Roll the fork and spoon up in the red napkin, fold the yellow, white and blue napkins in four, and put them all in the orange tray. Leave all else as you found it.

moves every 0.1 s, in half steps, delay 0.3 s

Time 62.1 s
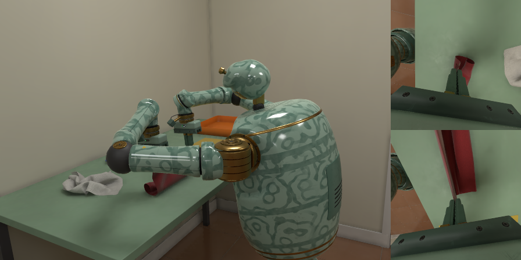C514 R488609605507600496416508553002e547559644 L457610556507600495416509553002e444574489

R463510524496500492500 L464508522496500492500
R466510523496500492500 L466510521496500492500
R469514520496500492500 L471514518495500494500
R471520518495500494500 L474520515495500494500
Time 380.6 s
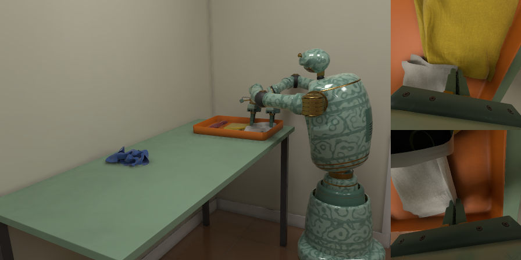C514 R615629773493599489553513584003e668567832 L589629792486599494552513584004e592578723

hold
hold
R502488501 L501488503
R505478504502500501510 L505478506500500500509
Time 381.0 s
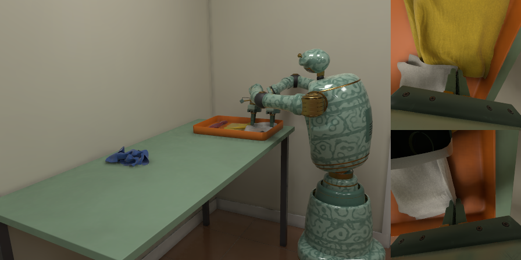C514 R616630774495600492553509584003e668567832 L589630793488599497553509584004e591578723

R506478506 L506478508
R505486506501500498518 L505488506502500501522
R503492505 L505494506
R505490506500500500504 L505490506500500500504
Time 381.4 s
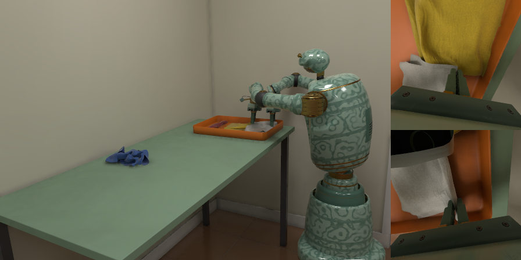C514 R617627776495600493553509584026e669565832 L590626795488599497553509584025e593577724

R509464511503500499500 L511464512503500497500
R512440516506500495500 L512438516506500495507
R508438509508500496500 L500432508508500496500
R505448497505500497500 L486444498505500497507
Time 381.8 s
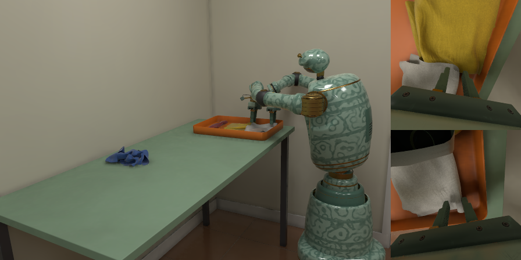C514 R618623777496600493553508584031e671563833 L591624796489599498553508584030e595575725

R505458491505500497500 L468452490505500497500
R506464489505500497504 L458456487505500497506
R507462485503500497500 L453464483
R507456485503498497500 L448470484503500499510
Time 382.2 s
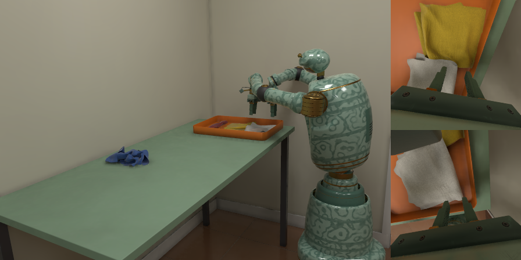C514 R620612778498600497553503585031e672553831 L588611797491600502553503585044e594569724

R505448483503490499500 L450476486503502499500
R504440480500482500500 L449482488503500499510
R503430478500478500500 L448486492
R503430478500478500500 L449490495
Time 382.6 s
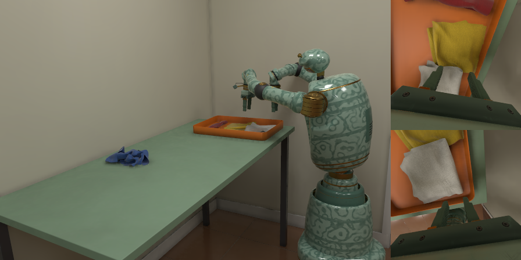C514 R621602774500600500549500587035e671546827 L576604794493600504554500584070e591566721

R502454482500486500500 L468494496
R502482492
L498498499
hold
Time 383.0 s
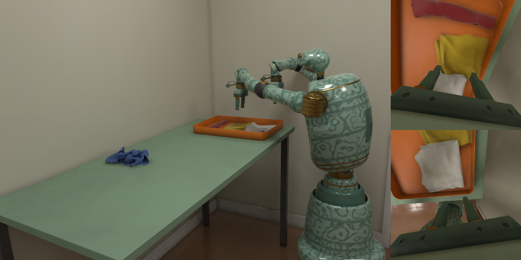C514 R621591771499600500538500592035e671539823 L568603792493600505553499585070e593564722

R500500500501496498503 L498498493499498502494
R494500505501484498500 L483494467500488500500
R491500510500470500500e491524510 L465492437501476496492
R488500513500462500500 L456490419500468494500
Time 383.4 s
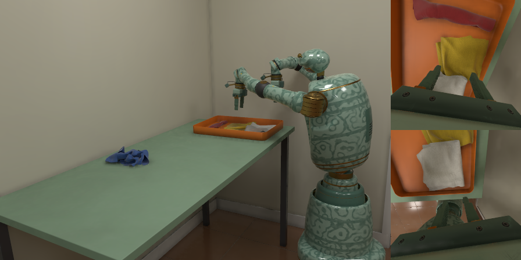C514 R621590771500600500536500593038e671539823 L568602792492600504552500585064e592564722

R488500513500460500505 L458490420499468496493e435492425
R489498513500460500500 L463492423499468496500e446488424
R489498513500460500500 L463494423499468496500
R486500512500460500500 L465498424497468495500
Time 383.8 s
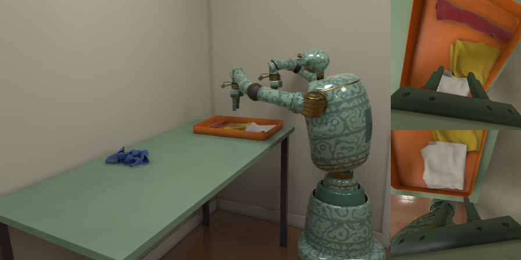C514 R619590773500600500513500599043e669544825 L559601778494600504535499594050e577565707

R485500514500460500505 L469498425497470495495
R486500512502462501500 L475498427499470496500
R486500512502462501503 L477498426499470496500
R484498512500460500500 L479498426497470495500
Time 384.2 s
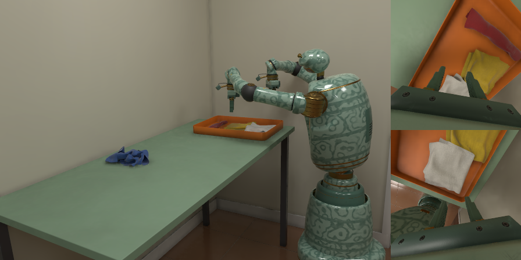C514 R616590776500600499484501599048e667548826 L552600763496600502513498599045e568563692

R483500514500460500500 L483498428497470495495
R484500512500464500500 L486498433497470495500
R482500511500466500500 L487498433497470497500
R482502511500464500500e484526499 L487498435499470497500
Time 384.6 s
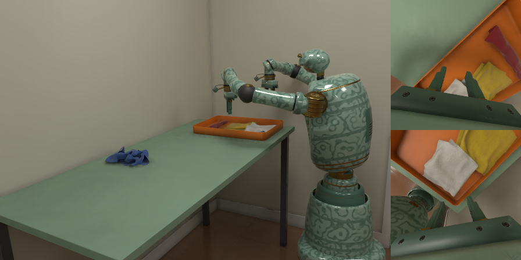C514 R612590779500600500456500590051e665552827 L547600747498600501491499600040e564562678

R482502511502464501504e480524496 L488498438499472497500
R479504512502464501500 L488494438500472500500
R479504512500466500500 L492494439500470500500
R479504512500466500500e491504495 L493492441498470499500
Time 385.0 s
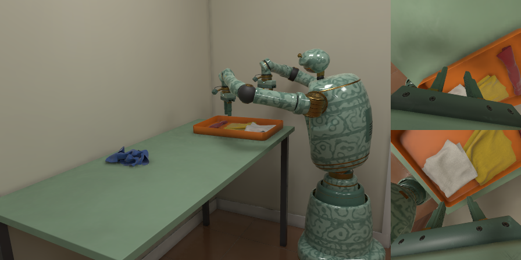C514 R608591782500600500434500575054e662557826 L544600734500600500470500595040e562560665

R479506512500464500503e490498493 L495490444498470499503
R477504512502464501500 L497490444498470499500
R477506512500466500500 L497492449500474500500
R477506512500466500500 L499494468500484500500
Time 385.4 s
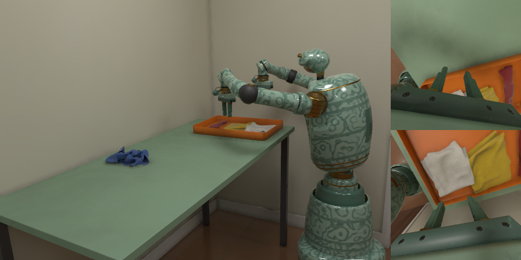C514 R603592785500600500415500553058e659559825 L542598720500600500447500585043e563558653

R477508514500464500503e489508494 L502496488
R477508514500464500500e490500493
R477508514502466501500e490502493
R476508511502464501500e486510491
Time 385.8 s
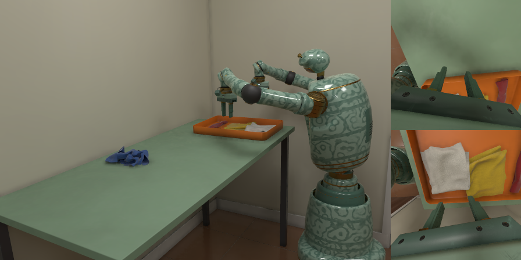C514 R598594787500600500404500529061e656562824 L542598714500600500439500579043e564558646

R475508513500464500500e486512491
R474508515500466500500e488510492
R474508515501466503500
R473510512503466503500
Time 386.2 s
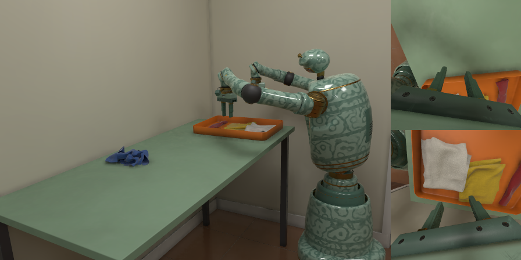C514 R592595790500600500400501503061e654563822 L542598714500600500439500579043e564558647

R469512511503466503500e481518488
R467514511504468501500e483512486
R467514511504468501500
R467514511503466503500
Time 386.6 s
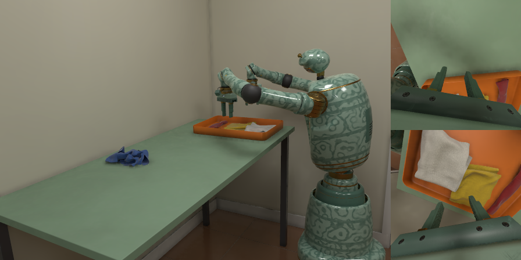C514 R587598793499600501402499481061e650566820 L542598714500600500439500579043e564558647

R467516511503466503500
R467518511503466503500
R465518510503466503500
R465518510503466503500e481516479
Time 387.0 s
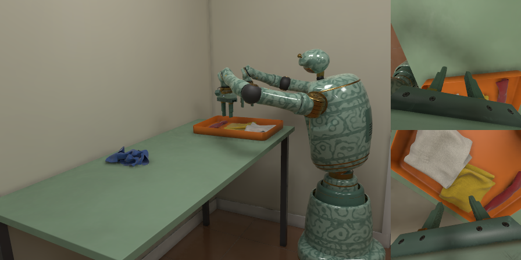C514 R579601795497600503409498458061e645571816 L542598714500600500439500579043e564558647

R466520508503466503500
R468518509503466503500
R467520506504466501500
R467522506504468501500
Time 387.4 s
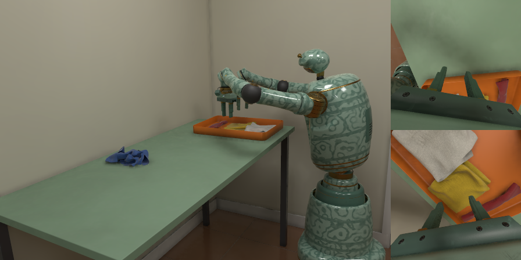C514 R572605798494600504422498437061e641575812 L542598714500600500439500579043e564557647

R469524505501470503500
R471524506501472503500
R469526505502470501500
R470528503502470501500
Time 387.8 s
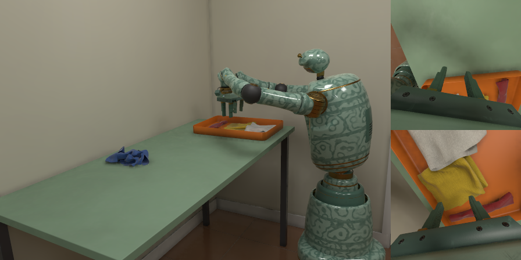C514 R565610799492600504439498420061e637580805 L542598714500600500439500579043e564558647

R470530503502470501500
R470530503501472503500
R470528501501474503500
R481516500501482503500
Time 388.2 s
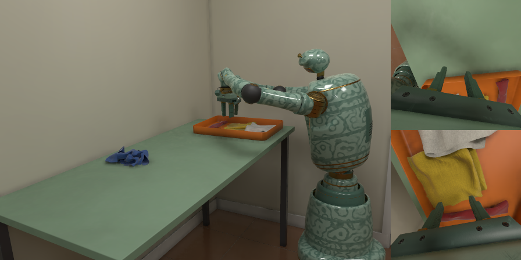C514 R558616800492600503458499409061e632582798 L541598714500600500439500579043e564558647

R492502500
hold
hold
hold
